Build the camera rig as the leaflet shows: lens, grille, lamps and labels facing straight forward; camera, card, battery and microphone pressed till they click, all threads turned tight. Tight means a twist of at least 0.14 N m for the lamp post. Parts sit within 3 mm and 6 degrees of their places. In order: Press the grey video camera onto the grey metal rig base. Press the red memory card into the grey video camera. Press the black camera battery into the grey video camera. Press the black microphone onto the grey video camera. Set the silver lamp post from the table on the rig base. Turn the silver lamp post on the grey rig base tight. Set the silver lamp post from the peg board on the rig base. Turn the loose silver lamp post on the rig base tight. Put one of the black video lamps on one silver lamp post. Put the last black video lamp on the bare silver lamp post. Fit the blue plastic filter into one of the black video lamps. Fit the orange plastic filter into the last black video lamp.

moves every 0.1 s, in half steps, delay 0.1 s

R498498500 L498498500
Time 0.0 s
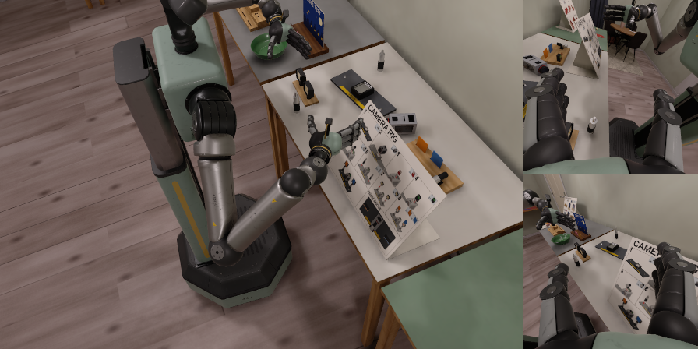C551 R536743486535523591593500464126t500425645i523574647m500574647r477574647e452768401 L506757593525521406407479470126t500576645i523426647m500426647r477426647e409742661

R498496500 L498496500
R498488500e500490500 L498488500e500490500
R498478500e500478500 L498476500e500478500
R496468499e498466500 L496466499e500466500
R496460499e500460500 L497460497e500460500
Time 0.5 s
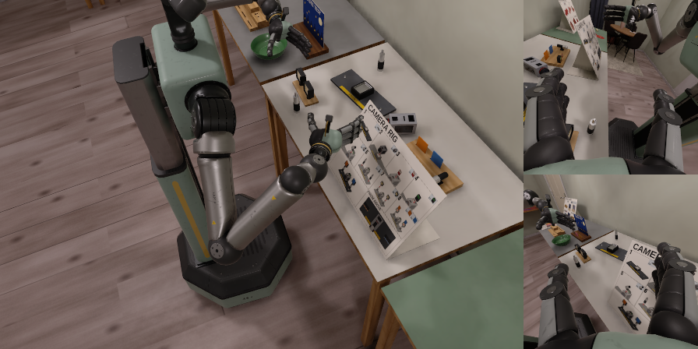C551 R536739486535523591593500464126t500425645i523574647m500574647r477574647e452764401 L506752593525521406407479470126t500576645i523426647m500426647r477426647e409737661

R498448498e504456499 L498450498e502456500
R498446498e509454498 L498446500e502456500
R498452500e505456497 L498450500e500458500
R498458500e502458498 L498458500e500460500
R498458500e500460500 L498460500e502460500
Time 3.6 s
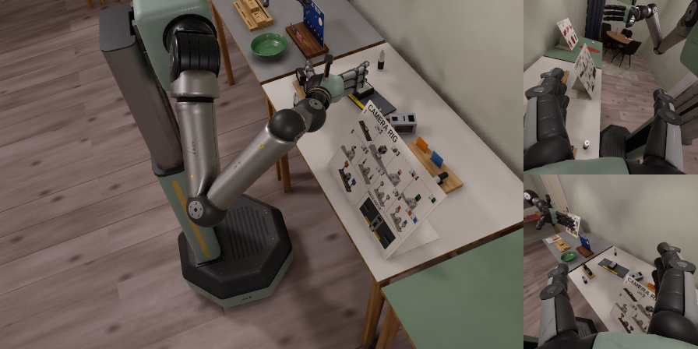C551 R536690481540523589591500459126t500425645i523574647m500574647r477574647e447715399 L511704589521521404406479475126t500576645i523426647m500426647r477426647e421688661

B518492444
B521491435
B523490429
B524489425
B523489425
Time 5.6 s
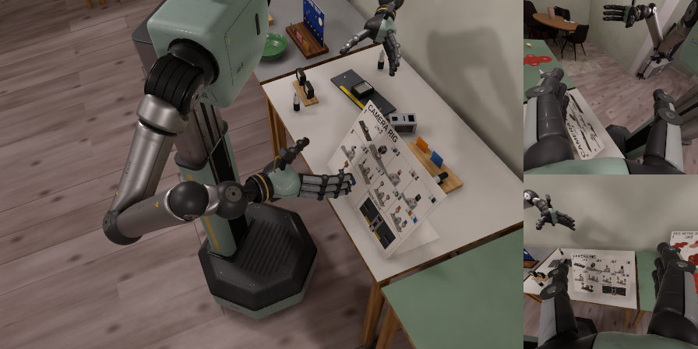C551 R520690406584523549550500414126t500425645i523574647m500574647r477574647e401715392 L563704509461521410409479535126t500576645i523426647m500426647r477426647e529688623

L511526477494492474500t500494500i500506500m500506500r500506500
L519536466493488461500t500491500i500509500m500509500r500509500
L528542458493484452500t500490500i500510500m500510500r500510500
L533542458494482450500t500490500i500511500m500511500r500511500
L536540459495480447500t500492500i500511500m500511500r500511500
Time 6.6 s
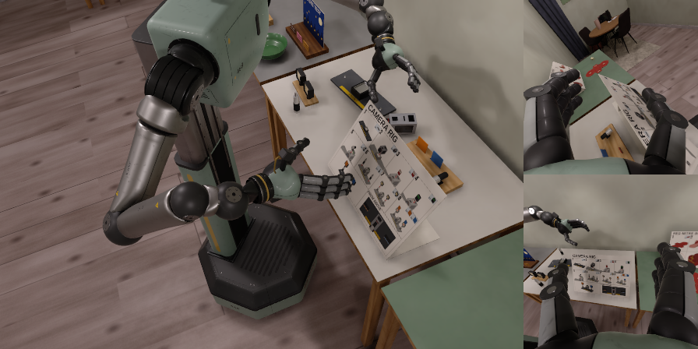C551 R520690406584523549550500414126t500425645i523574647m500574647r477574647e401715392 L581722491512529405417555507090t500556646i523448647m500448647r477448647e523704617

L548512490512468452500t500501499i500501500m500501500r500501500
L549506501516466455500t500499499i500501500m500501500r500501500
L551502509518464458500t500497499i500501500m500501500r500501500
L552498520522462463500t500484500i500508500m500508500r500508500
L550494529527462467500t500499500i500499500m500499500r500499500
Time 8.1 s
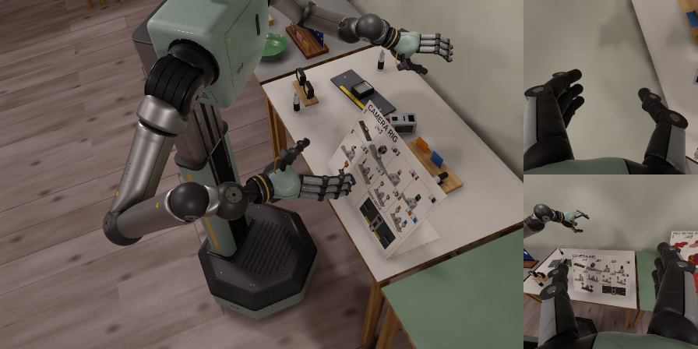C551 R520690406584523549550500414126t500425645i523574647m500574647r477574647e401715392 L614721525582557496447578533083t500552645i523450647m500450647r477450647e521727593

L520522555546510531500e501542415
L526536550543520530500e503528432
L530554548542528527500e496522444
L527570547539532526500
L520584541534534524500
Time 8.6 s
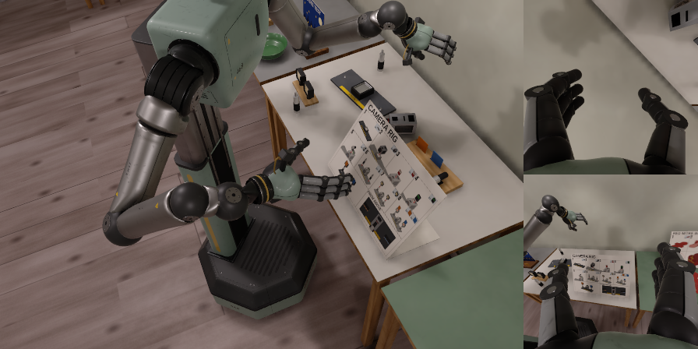C551 R520690406584523549550500414126t500425645i523574647m500574647r477574647e401715392 L619730537565575510438545565083t500552645i523450647m500450647r477450647e520735577

L514596538531538523500
L504602531526540523500
L495604527521540521500
L485606520518538520500
L478604515515536517500
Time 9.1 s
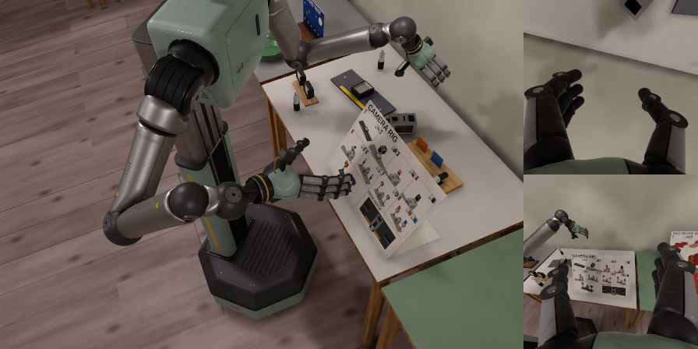C551 R520690406584523549550500414126t500425645i523574647m500574647r477574647e401715392 L621760547550586510464510593083t500552645i523450647m500450647r477450647e510741566

L471606509510538517500
L466600503505538515500
L458598500502536514500
L456588497502532513500
L463570496501526511500
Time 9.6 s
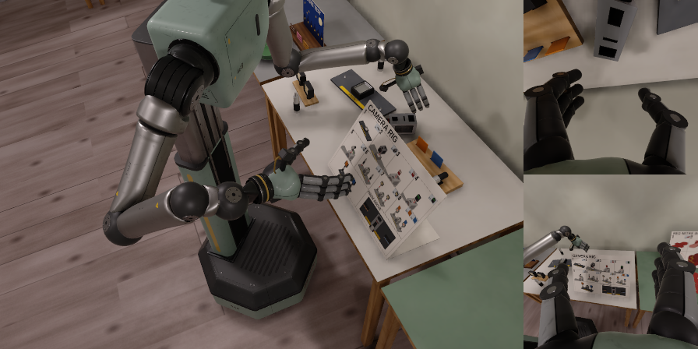C551 R520690406584523549550500414126t500425645i523574647m500574647r477574647e401715392 L612788547538592501498500600083t500552645i523450647m500450647r477450647e501743561

L474544497499516507500
L486524498499508503500
hold
L499498503
hold
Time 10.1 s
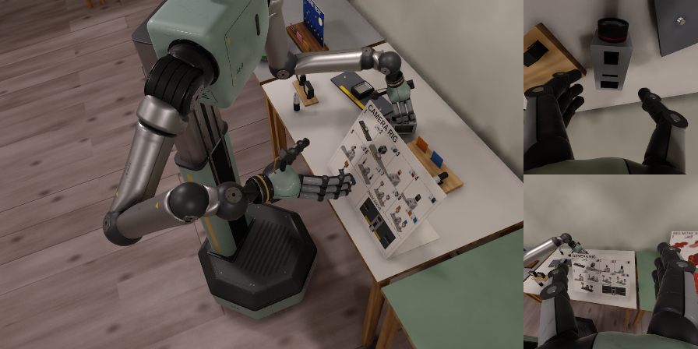C551 R520690406584523549550500414126t500425645i523574647m500574647r477574647e401715392 L607797546534594497509500600083t500552645i523450647m500450647r477450647e500743561

hold
hold
L499498503
L497496504
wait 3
L493520499
L487538495498500501500
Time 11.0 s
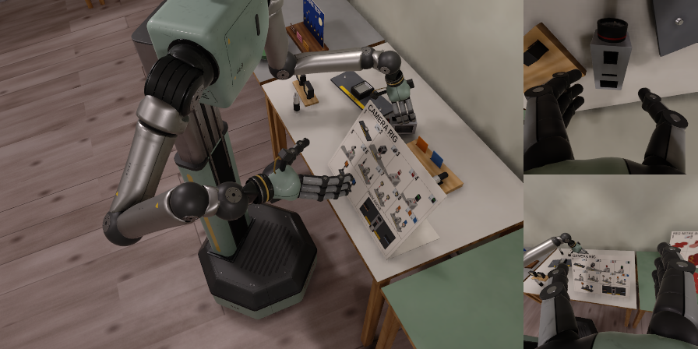C551 R520690406584523549550500414126t500425645i523574647m500574647r477574647e401715392 L607796547535594497509500600083t500552645i523450647m500450647r477450647e499744561

L488548497
L495546498
L497542499
L498536501
L498520501
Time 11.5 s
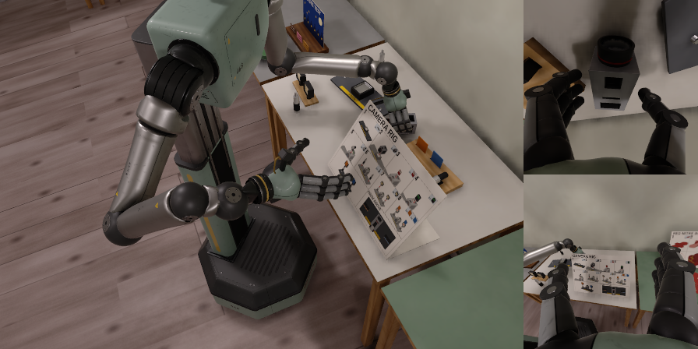C551 R520690406584523549550500414126t500425645i523574647m500574647r477574647e401715392 L605809545534594497508500600083t500552645i523450647m500450647r477450647e499743566

hold
hold
Lt500497500i500502500m500502500r500502500
Lt500494500i500505500m500505500r500505500
Lt500490500i500509500m500509500r500509500
Lt500489500i500511500m500511500r500511500
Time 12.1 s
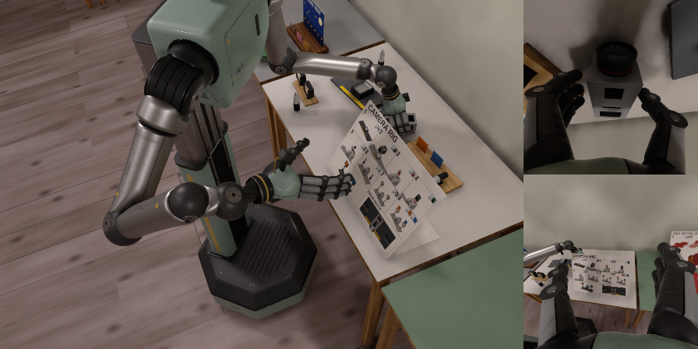C551 R520690406584523549550500414126t500425645i523574647m500574647r477574647e401715392 L605811545534594497508500600077t500549645i523453647m500453647r477453647e499743566

Li500512500m500512500r500512500
Lt500494500i500512500m500512500r500512500
Lt500494500i500506500m500506500r500506500
Lt500492500i500505500m500505500r500505500
Lt500499500i500501500m500501500r500501500
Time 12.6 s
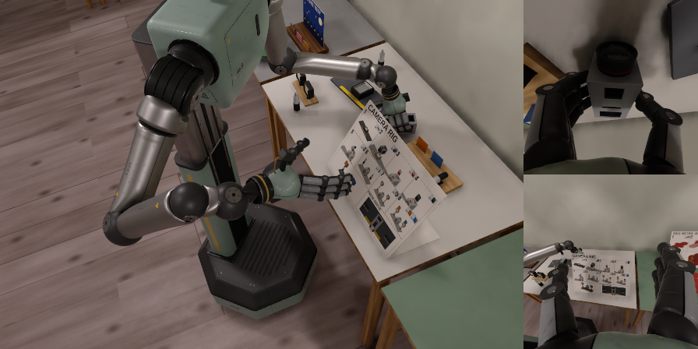C551 R520690406584523549550500414126t500425645i523574647m500574647r477574647e401715392 L605811545534594497508500600053t500538645i523467647m500467647r477467647e499743566

Lt500487498i500507499m500507499r500507499
Lt500475493i500514497m500514497r500514497
Lt500465488i500519495m500519495r500519495
L499496503
L499486503t500465488i500520495m500520495r500520495
L498470501e496502487
L498454501e495504480
L498446501e499504479
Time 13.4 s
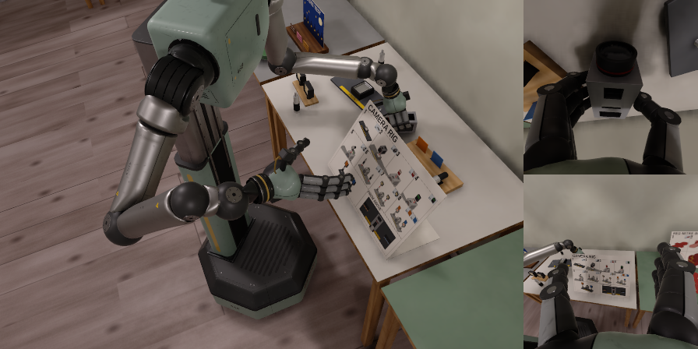C551 R520690406584523549550500414126t500425645i523574647m500574647r477574647e401715392 L605807546534594497509500600049t500536645i523468646m500469646r477469646e498743564

L499448503e501502479
L499458503e501502479
L499476503e503500488
Le503500496
hold
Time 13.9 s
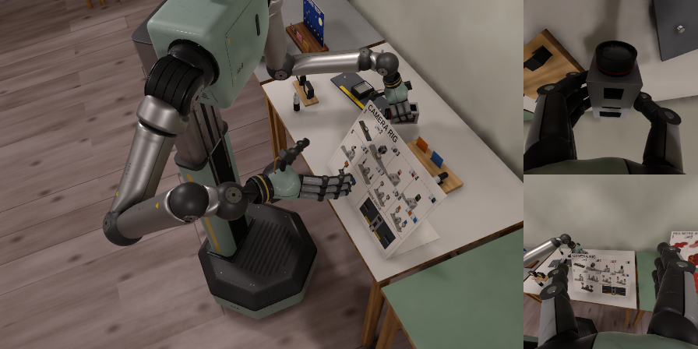C551 R520690406584523549550500414126t500425645i523574647m500574647r477574647e401715392 L605797546534594497509500600049t500536645i523468646m500469646r477469646e497744560

L498498501
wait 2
L492496520501496502500
L481494540501492502500
L471494560501486502500
L464494577501480502500
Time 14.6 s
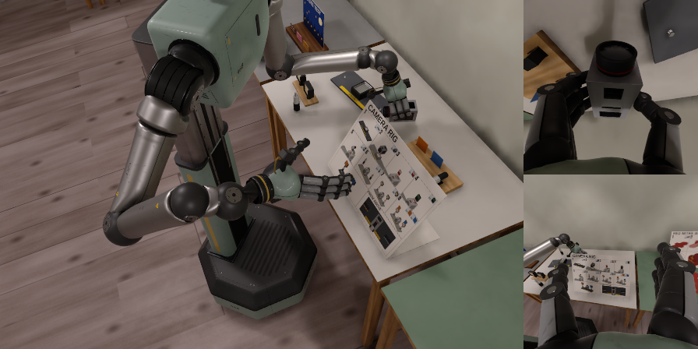C551 R520690406584523549550500414126t500425645i523574647m500574647r477574647e401715392 L603797551533594499504500600049t500536645i523468646m500469646r477469646e494744560

L460492583501474502500
L456490585501472502500
L456484588501470502500
L456480583500468500500
L457480582500470500500
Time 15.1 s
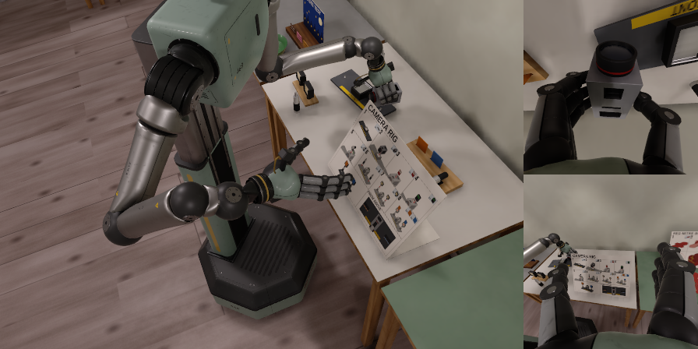C551 R520690406584523549550500414126t500425645i523574647m500574647r477574647e401715392 L593795572531595506482500598049t500536645i523468646m500469646r477469646e487744559

L456484583502472499500
L458486580501474497500
L460490579501476497500
L472498558502484499500
L481502540502490499500
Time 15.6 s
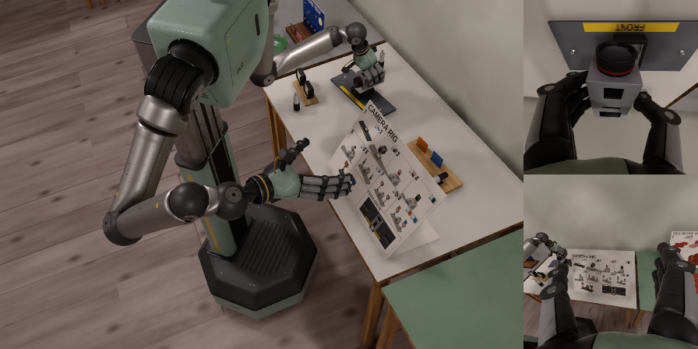C551 R520690406584523549550500414126t500425645i523574647m500574647r477574647e401715392 L580791595530594514456500590049t500536645i523469646m500469646r477469646e481744555

L492502520
L496500506
hold
hold
L492512497500498500500
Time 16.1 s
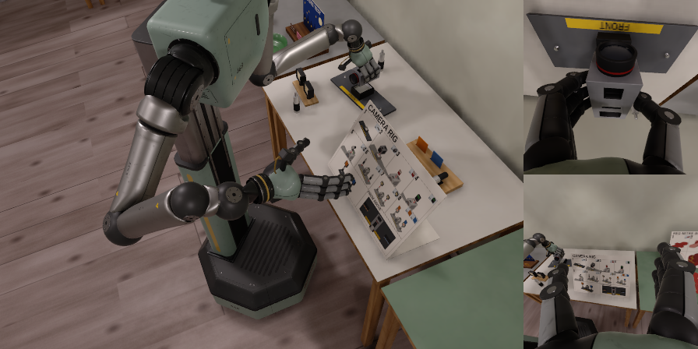C551 R520690406584523549550500414126t500425645i523574647m500574647r477574647e401715392 L579792599530594516453500588049t500536645i523469646m500469646r477469646e481744555

L486528493e476496505
L487534495e478496506
L494528496497500499500e488498512
L498516501e495498513
Le499500503
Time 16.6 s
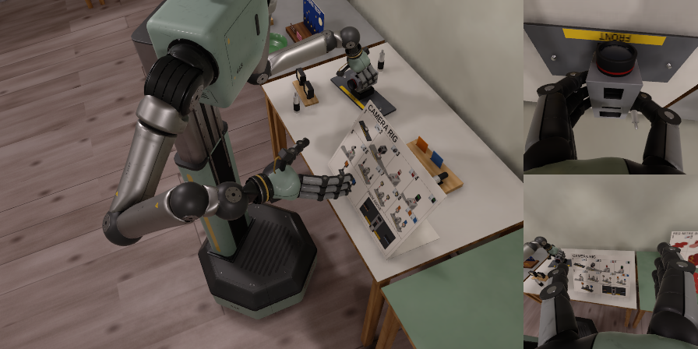C551 R520690406584523549550500414126t500425645i523574647m500574647r477574647e401715392 L577799597530594515452501588049t500536645i523469646m500469646r477469646e476743558

hold
hold
hold
hold
L498500501
L498504501
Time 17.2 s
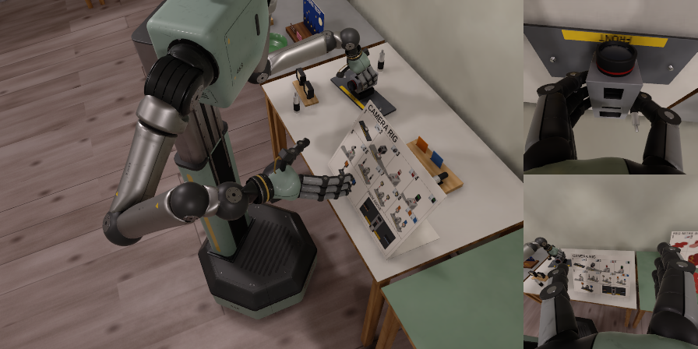C551 R520690406584523549550500414126t500425645i523574647m500574647r477574647e401715392 L577800598530594515452501588049t500536645i523469646m500469646r477469646e476743558

L498508501
L498510501
L496512502
L498512501
L498514501
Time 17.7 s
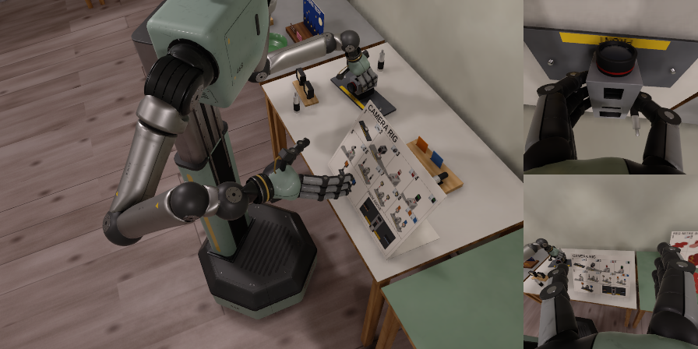C551 R520690406584523549550500414126t500425645i523574647m500574647r477574647e401715392 L577802598530594515452501588049t500536645i523469646m500469646r477469646e476743560

hold
L496512502501500502500
hold
hold
L496510502
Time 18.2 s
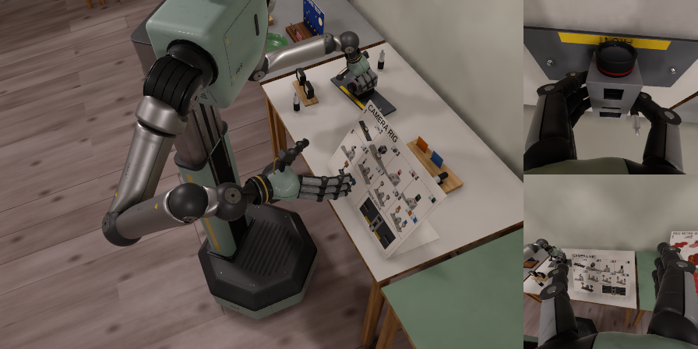C551 R519690406584522549550500414126t500425645i523574647m500574647r477574647e401715392 L577802597530594516452500588049t500536645i523469646m500469646r477469646e475743561

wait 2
L498514501
L498518501
L496522502
hold
L496522502
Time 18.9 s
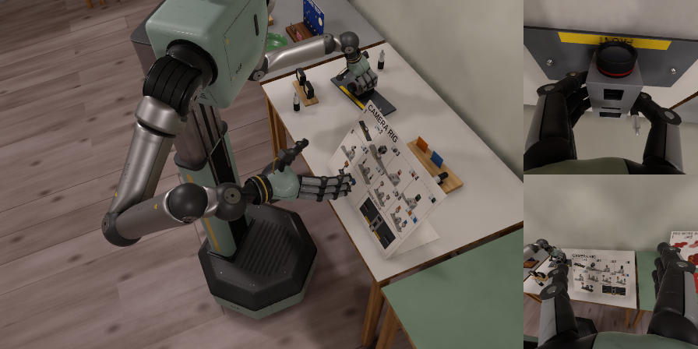C551 R519690406584522549550500414126t500425645i523574647m500574647r477574647e401715392 L577803598531594516452500588049t500536645i523469646m500469646r477469646e475743562

L498524501
hold
L496524502
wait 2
L496512502
L496500502
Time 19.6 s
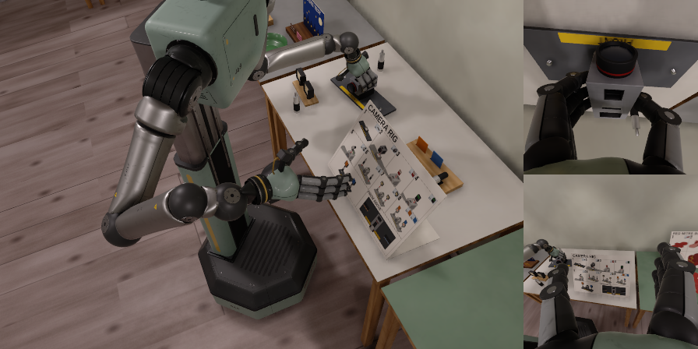C551 R519690406584522549550500414126t500425645i523574647m500574647r477574647e401715392 L577803597531594516452500588049t500536645i523469646m500469646r477469646e475743562

L496496502
L496494502
hold
hold
L496498502499500503500t500482496i500510498m500510498r500510498
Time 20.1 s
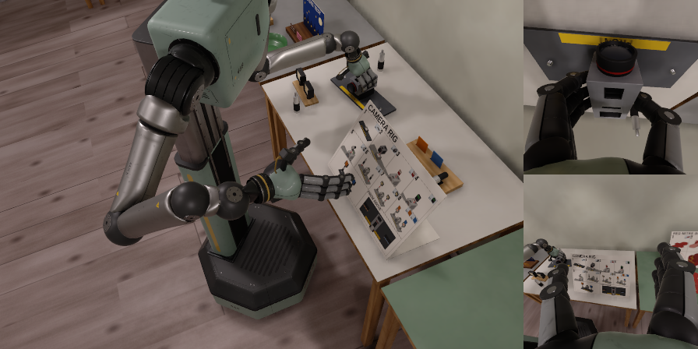C551 R520690406584523549550500414126t500425645i523574647m500574647r477574647e401715392 L577802598530594516452501588049t500536645i523469646m500469646r477469646e475743560

L496502502t500501500i500501500m500501500r500501500
Li500499500m500499500r500499500
hold
Lt500499500i500499500m500499500r500499500
Lt500501500i500499500m500499500r500499500
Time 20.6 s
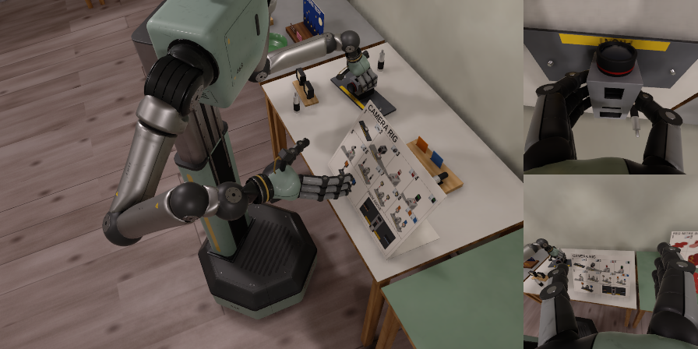C551 R520690406584523549550500414126t500425645i523574647m500574647r477574647e401715392 L577803597529595515452500588054t500538645i523467647m500467647r477467646e476743560

Lt500504500i500495500m500495500r500495500
L499498503t500509500i500490500m500489500r500489500
L499484503t500511500i500487500m500487500r500487500
L501468502t500512500i500488500m500488500r500487500
L500450500t500512500i500489500m500489500r500489500
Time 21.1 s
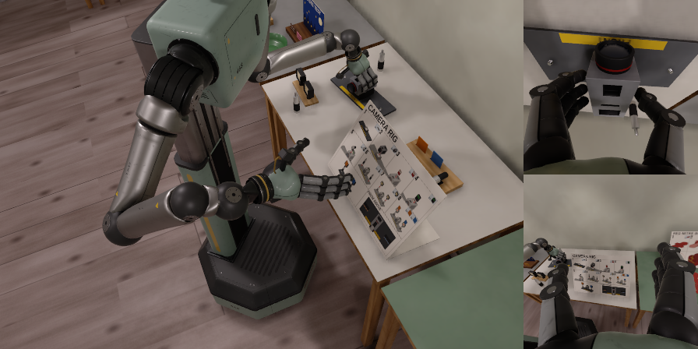C551 R520690406584523549550500414126t500425645i523574647m500574647r477574647e401715392 L577800598529595515452500588073t500546645i523456647m500456647r477456647e476743559

L500438500t500512500i500489500m500489500r500489500
L501440502t500512500i500489500m500489500r500489500
L499452503t500512500i500488500m500489500r500489500
L499474503t500513500i500488500m500488500r500488500
L499492503t500513500i500488500m500488500r500488500
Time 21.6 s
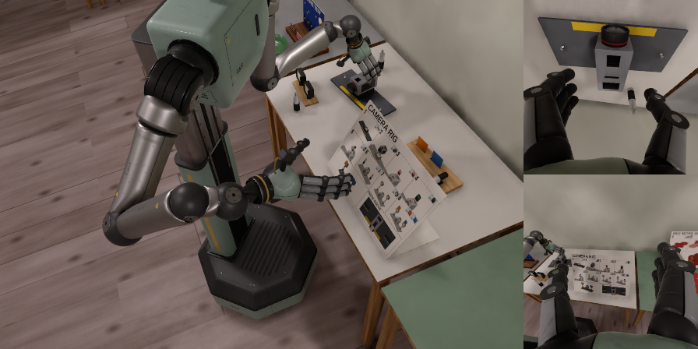C551 R520690406584523549550500414126t500425645i523574647m500574647r477574647e401715392 L577786597529595515453501588106t500563645i523439647m500439647r477439647e483744549

Lt500511500i500489500m500489500r500489500
Lt500506500
Li500497500m500497500r500497500
hold
hold
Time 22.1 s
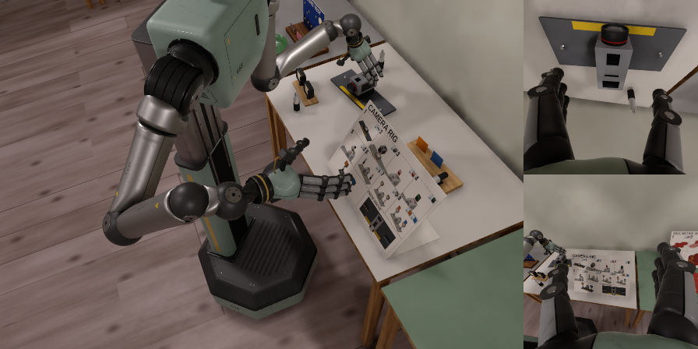C551 R520690406584523549550500414126t500425645i523574647m500574647r477574647e401715392 L577786598529595515452500588126t500575645i523426647m500426647r477426647e484744548

L498502501
hold
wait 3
Li500499499r500498499
Li500491496r500491496
Li500482490r500481490
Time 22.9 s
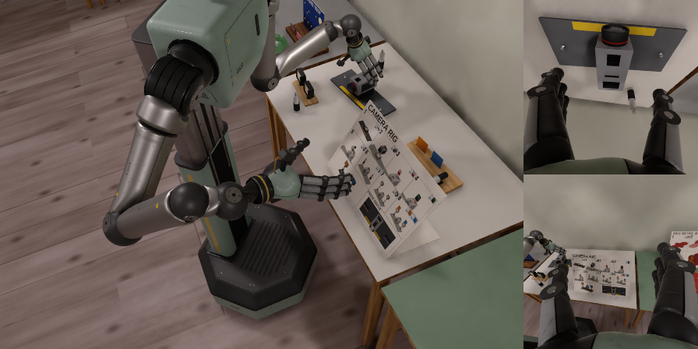C551 R520690406584523549550500414126t500425645i523574647m500574647r477574647e401715392 L577786597529595515452500588126t500575645i523424646m500426647r477424646e484744548

Li500483490r500481489
Li500487492r500483488
Li500487491r500487490
Li500490493
Li500493494
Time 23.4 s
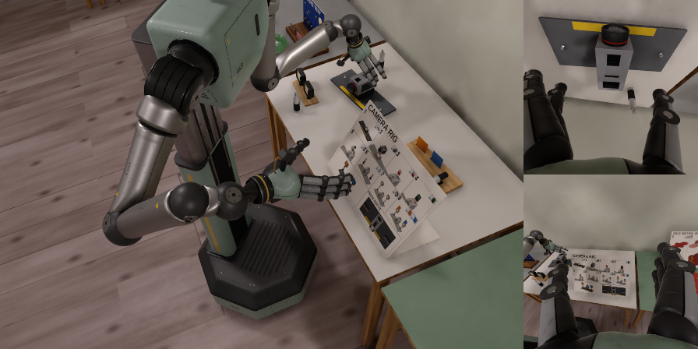C551 R520690406584523549550500414126t500425645i523574647m500574647r477574647e401715392 L577786597529595515452500588126t500575645i523400632m500426647r477399630e484744548

hold
L501494493501502502500t500497500m500503500
L506488475502508504500t500493500m500507500
L514490451503518505500t500491499m500510499
L523498427503528507500t500490499m500510499
L528506411503536507500t500491499m500510499
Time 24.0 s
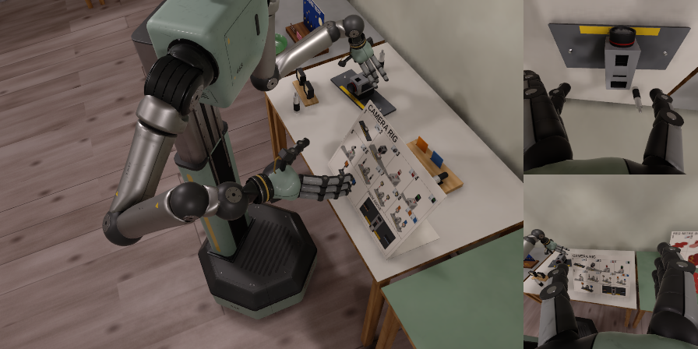C551 R520690406584523549550500414126t500425645i523574647m500574647r477574647e401715392 L579785590527595514461497592114t500567646i523400631m500435647r477398629e484744550

L530512406502542504500t500492500m500510500
L535512406500546500500t500493500m500511500
L536512408501548497500t500494500m500511501
L540510408501552493500t500493499m500512500
L542508411502550490500t500493499m500512500
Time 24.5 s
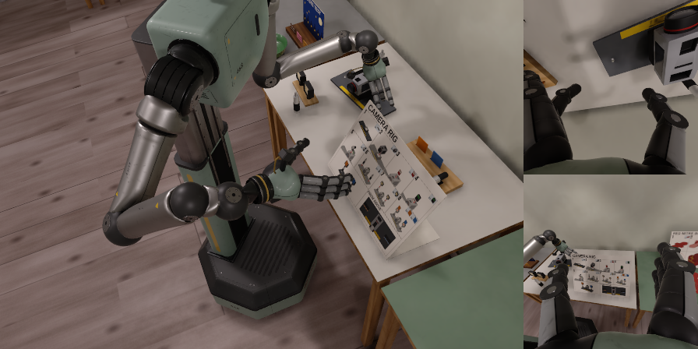C551 R520690406584523549550500414126t500425645i523574647m500574647r477574647e401715392 L589788564530595506502494600088t500557645i523400631m500451647r477398629e487744555

L549506412504548489500t500492500m500511500
L551504416506548488500t500492500m500511500
L556500418507546492500t500491500m500511500
L560496418508544498500t500491500m500512500
L562494417511544504500t500491500m500512500
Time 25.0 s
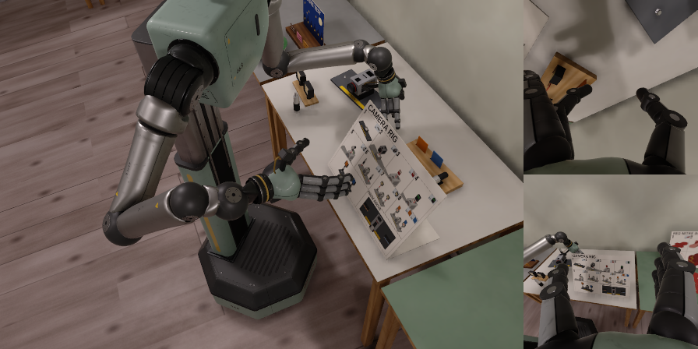C551 R520690406584523549550500414126t500425645i523574647m500574647r477574647e401715392 L604789540537593496544486588061t500546645i523400631m500467647r477398629e501743564

L562492417512542512500t500491500m500505500
L556494418511536519500t500490500m500505500
L547494409511534523500t500489500m500503500
L522504407511534528500t500488500m500503500
L494516410509532529500m500501500e565462427
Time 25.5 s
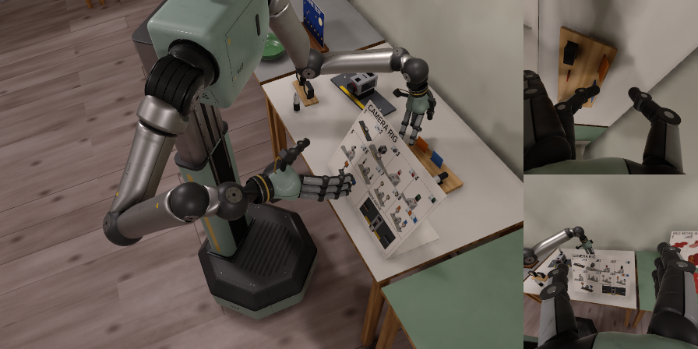C551 R520690406584523549550500414126t500425645i523574647m500574647r477574647e401715392 L618788516520598496575487565038t500533645i523400631m500477647r477398629e529735547

L467532418508528527500t500492498i500499499m500513496r500502502
L452544437506524522500t500499500i500497498m500501500r500499500
L456548459502520514500t500497500
L473544480499514507500
L487530495499506503500t500497500
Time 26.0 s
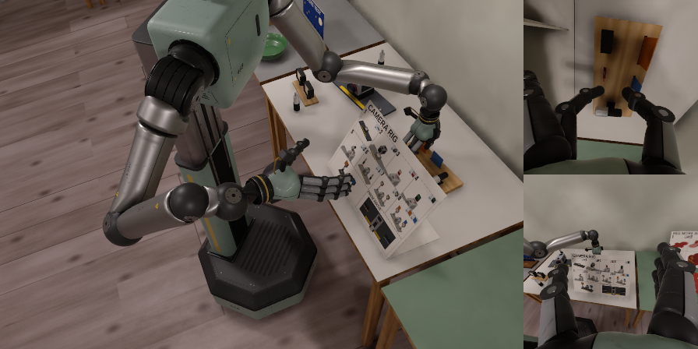C551 R520690406584522549550500414126t500425645i523574647m500574647r477574647e400715393 L610798499500600499589500546026t500526645i523399631m500482646r477397629e535731538

L494514501
Lm500499500
L499498503500500500500
hold
hold
hold
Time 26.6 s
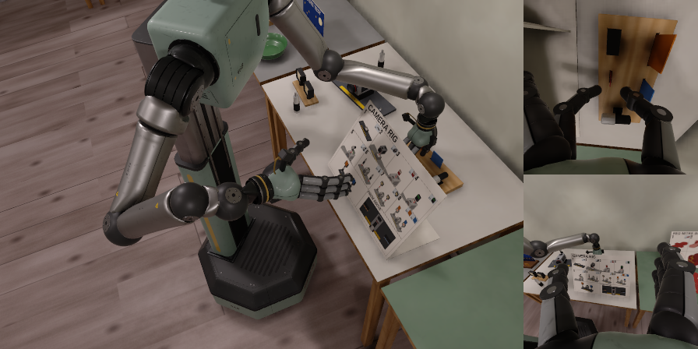C551 R520690406584522549550500414126t500425645i523574647m500574647r477574647e400715393 L609802498499600500590501543027t500523645i523398629m500479647r477399630e535731539

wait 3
L498518501
L496538500501500497500
L496542500
L498536501
L499520503
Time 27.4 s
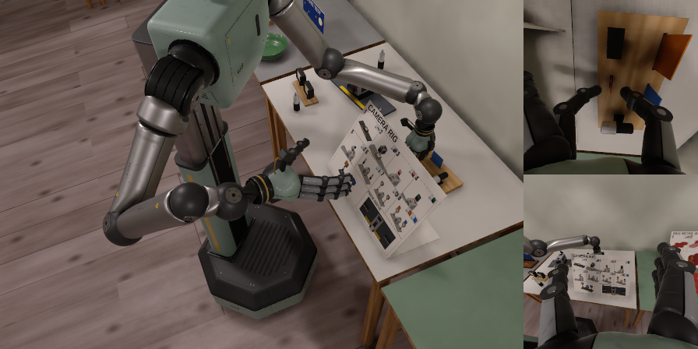C551 R520690406584523549550500414126t500425645i523574647m500574647r477574647e400715393 L608810497500600500590500543027t500523645i523397629m500479647r477399630e537730541

hold
hold
hold
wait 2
L500498500
hold
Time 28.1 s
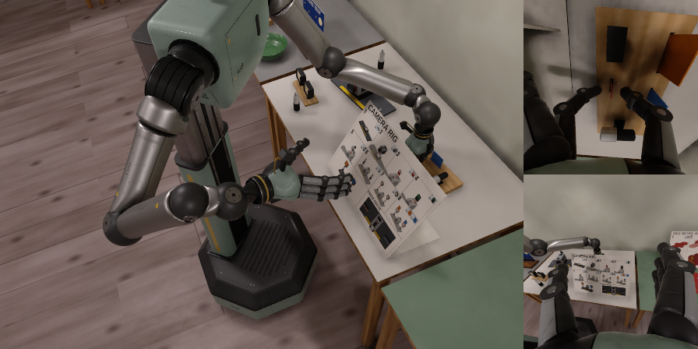C551 R520690406584522549550500414126t500425645i523574647m500574647r477574647e400715393 L608811497500600500590500543027t500523645i523397629m500479647r477399630e537730541

L498498501
hold
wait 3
L502500504
hold
hold
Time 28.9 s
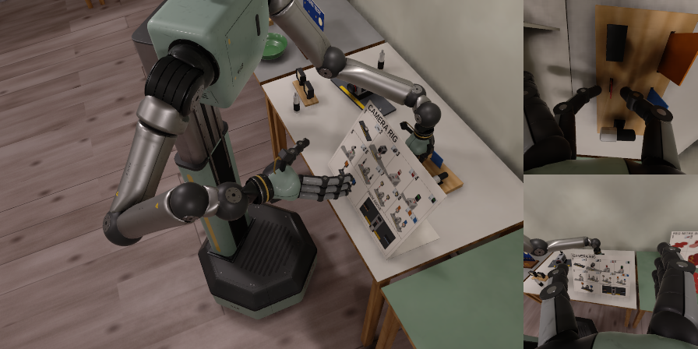C551 R520690406584522549550500414126t500425645i523574647m500574647r477574647e400715393 L609812497500600500590500543027t500523645i523397629m500479647r477399630e538729541

hold
hold
hold
L497498504
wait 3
Lt500497500m500503500
Lt500495500m500505500
Lm500505500
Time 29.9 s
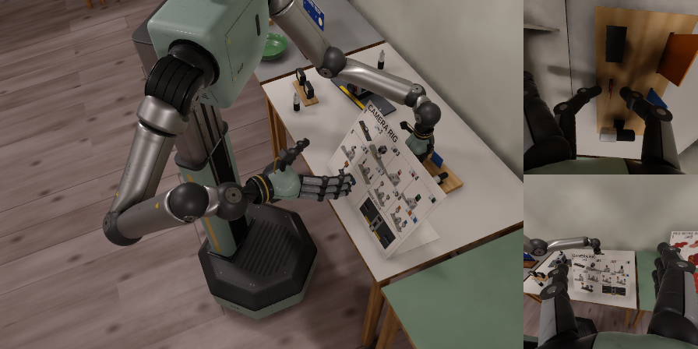C551 R520690406584522549550500414126t500425645i523574647m500574647r477574647e400715393 L608812497500600500590500543023t500521645i523397629m500481647r477399630e537730541

Lt500495500m500505500
Lt500495500m500505500
Lm500505500
Lt500496500m500505500
Lt500496500m500505500
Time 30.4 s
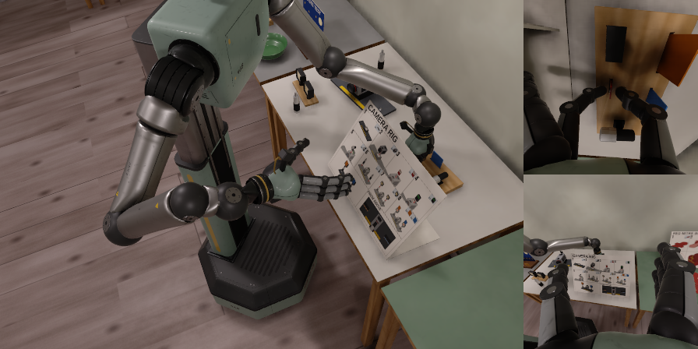C551 R520690406584522549550500414126t500425645i523574647m500574647r477574647e400715393 L608812497500600500590500543009t500515645i523397629m500488647r477399630e537730541

Lt500496500m500505500
Lt500496500m500505500
Lt500496500m500505500
Lt500496500m500504500
L499492503t500499500m500502499
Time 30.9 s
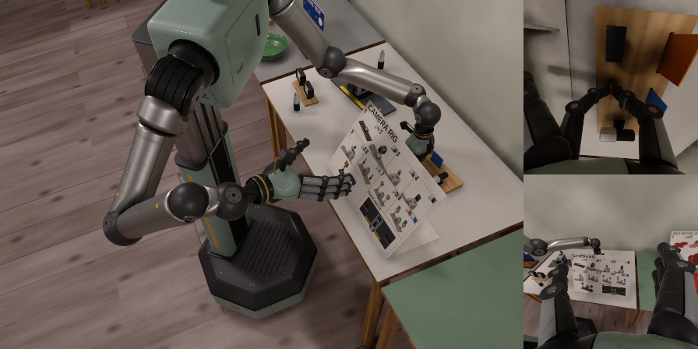C551 R520690406584522549550500414126t500425645i523574647m500574647r477574647e400715393 L608811497500600500590500543000t500511645i523397629m500493647r477399630e537730541

L499482503t500489495i500503502m500519490r500501500
L498472501t500478487i500506505m500535476r500503503
L498464501t500470480i500506505m500543464r500506505
L499462503499500498500i500506505m500541466r500506505
L500466504i500506505m500542466r500507505
